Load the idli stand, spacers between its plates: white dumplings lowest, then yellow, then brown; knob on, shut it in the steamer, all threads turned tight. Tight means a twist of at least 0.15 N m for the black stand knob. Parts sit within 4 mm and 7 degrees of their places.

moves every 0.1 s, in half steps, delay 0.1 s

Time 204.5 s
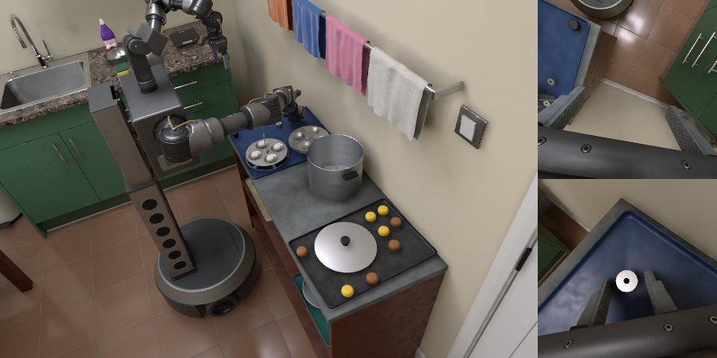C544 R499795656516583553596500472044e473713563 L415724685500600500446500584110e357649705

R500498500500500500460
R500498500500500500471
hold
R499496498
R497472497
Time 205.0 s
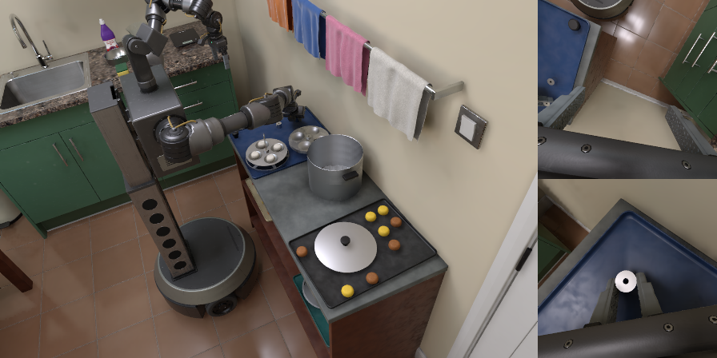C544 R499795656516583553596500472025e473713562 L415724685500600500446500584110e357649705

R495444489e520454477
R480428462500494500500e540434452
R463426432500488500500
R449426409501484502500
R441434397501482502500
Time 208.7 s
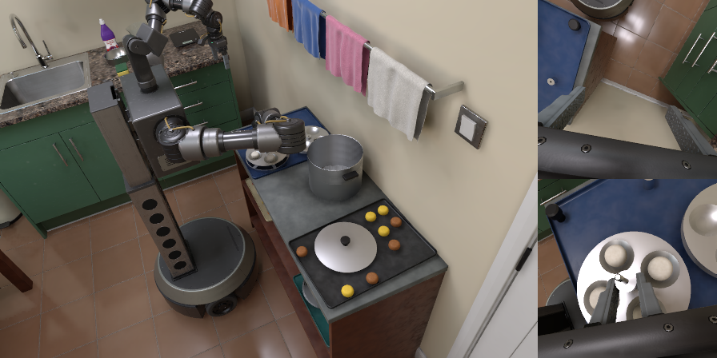C544 R462780591494583555599500511025e493699500 L415724685500600500446500584110e357649705

hold
hold
R500500500500500500521
R500500500
hold
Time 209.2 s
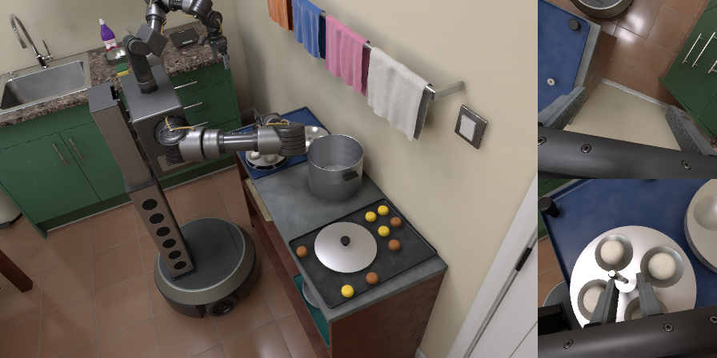C544 R462783591494583556599500511036e493702501 L415724685500600500446500584110e357649705

hold
R500494500
R500470500
R500442500
R502414501
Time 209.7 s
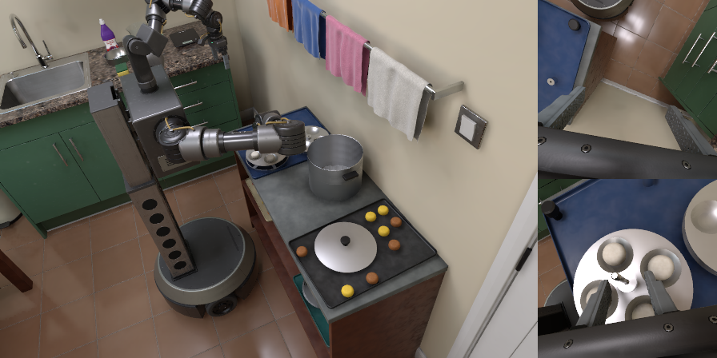C544 R462779591494583556599500511046e493700500 L415724685500600500446500584110e357649705

R512398505498502501500
R531404512496506501500e488410502
R553422522496508499500
R577454533494512500500
R596488540492514500500
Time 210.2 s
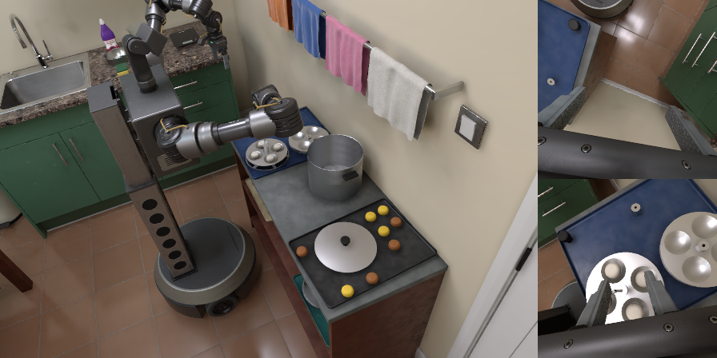C544 R470756594497584554600500506046e490680500 L415724685500600500446500584110e357648705

R606518545489516499500
R608538545489516499500e504516560
R605548543491516499500e501522566
R602550540491516499500
R588548536492514500500
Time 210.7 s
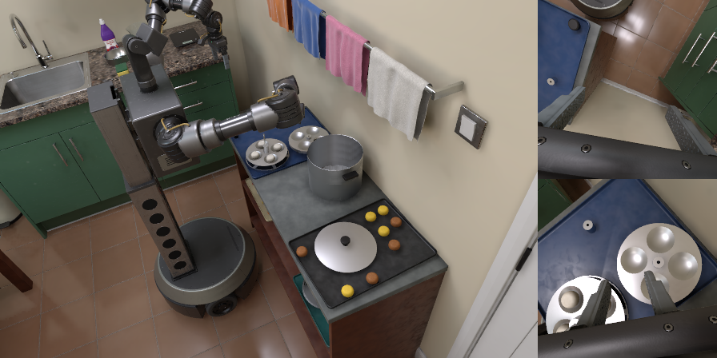C544 R500764607504589545600501491046e491682517 L415724685500600500446500584110e357649705

R574544530494512500500
R548542519496508499500
R524538509
R509522501499502498500
hold
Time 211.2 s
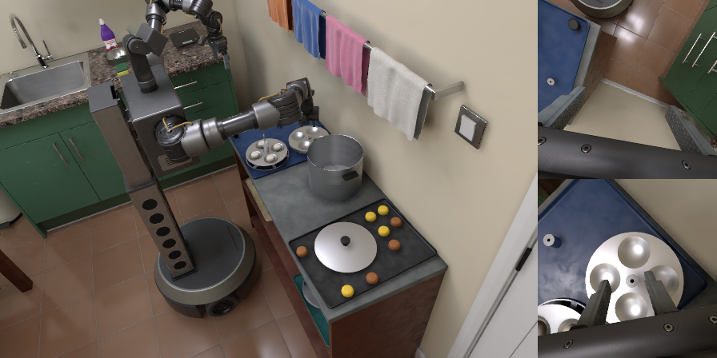C544 R511773611506591542599501485046e490688526 L415724685500600500446500584110e357649705

hold
hold
R500522500
R500544500
R499558498
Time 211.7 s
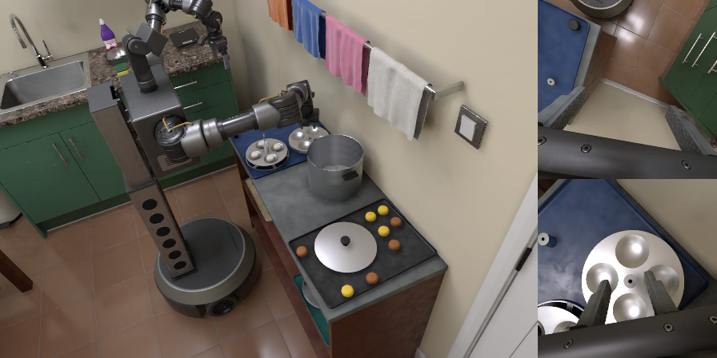C544 R511777611506591541599500484046e490690526 L415724685500600500446500584110e357649705

R499556498
R498548501
R498534501
R500518500
hold
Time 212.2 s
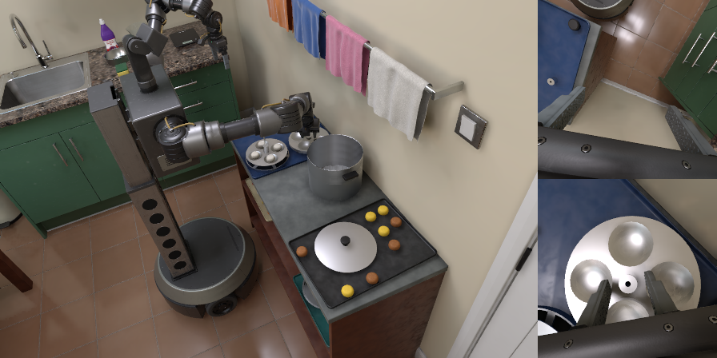C544 R511789611506591541599500484046e490699528 L415724685500600500446500584110e357649705

hold
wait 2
R500500500500500500460
R500500500500500500460
R498500501500500500460
R498500499500500500471
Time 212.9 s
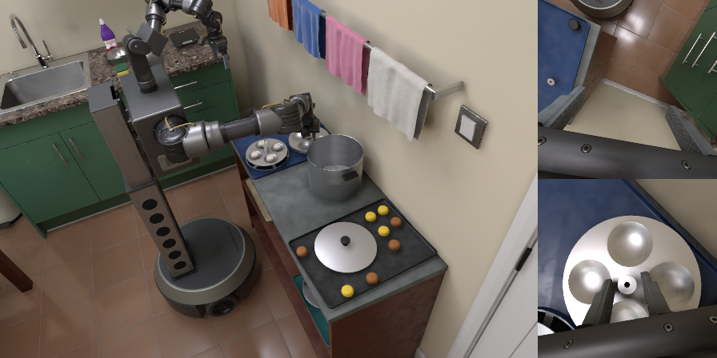C544 R511789611506591542599500484029e490700528 L415724685500600500446500584110e357649705

hold
hold
R500496500
R500474500
R495444497
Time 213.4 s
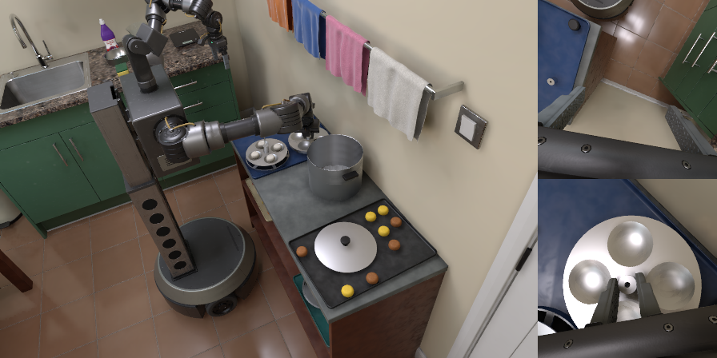C544 R511789611506591541599500484024e490699528 L415724685500600500446500584110e357649705

R476420491
R455406482
R444400475e497424461
R438396475e493420462
R429404472e489428466
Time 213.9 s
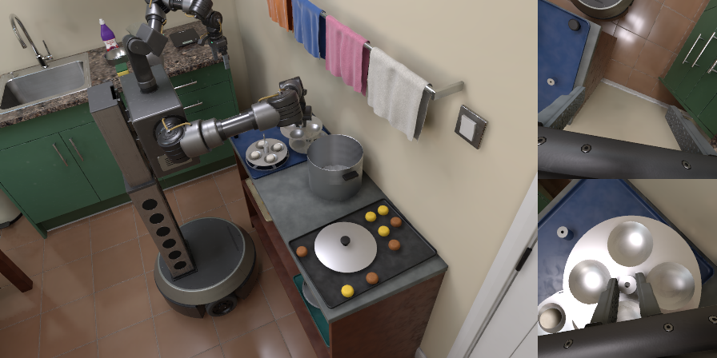C544 R502766607507591542599500484024e490685521 L415724685500600500446500584110e357649705

R422418470e489438464
R407446463e490454467
R397472458e492468475
R392498455e494480487
R397514458
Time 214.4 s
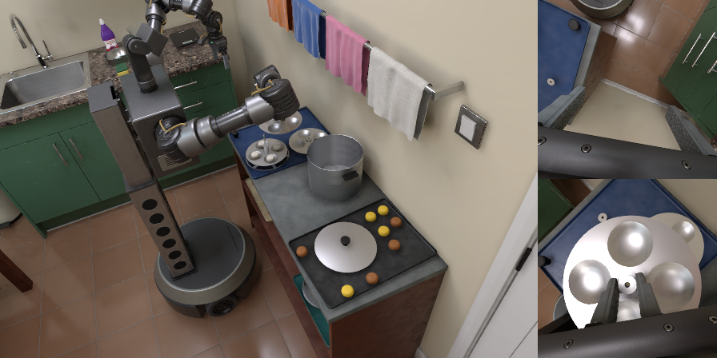C544 R478751598507591542599500484024e488671512 L415724685500600500446500584110e357649705

R415524467
R439528477
R467532487
R488534495
R498524499
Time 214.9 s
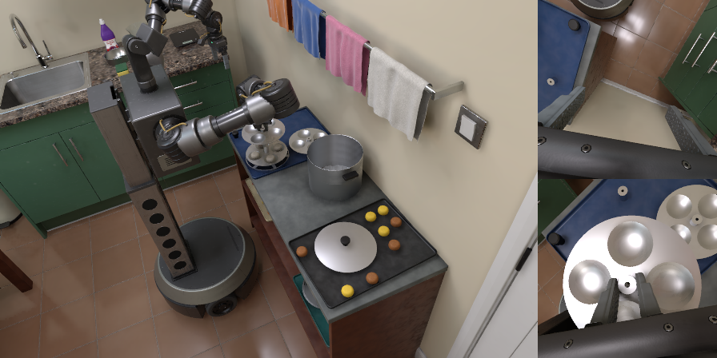C544 R462759591507591541599500484024e488673515 L415724685500600500446500584110e357649705

hold
hold
hold
hold
hold
R502500499
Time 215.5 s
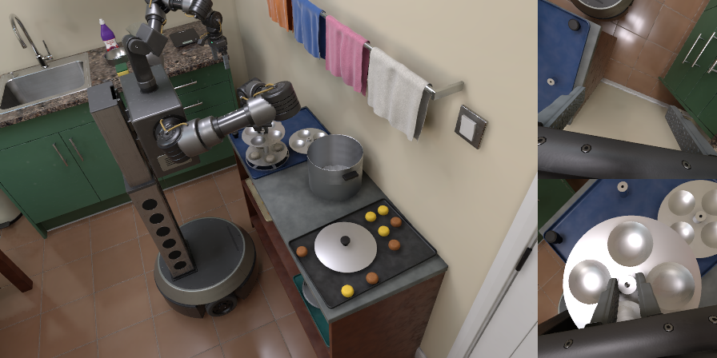C544 R462760591506591542599500484024e489674515 L415724685500600500446500584110e357649705

R500502500
R500506500
R500510500
R500512500
R500508500
